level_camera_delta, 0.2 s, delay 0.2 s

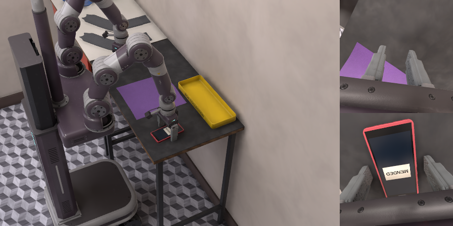R -4 1524 1455, 0 100 0, -54 0 84, 94. L -224 1443 1856, 0 100 0, 56 0 83, 38. Base. Camera 2336, 0 70 72, 100 0 0

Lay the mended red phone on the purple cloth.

R500500500500500500466 L500500500 B500500500
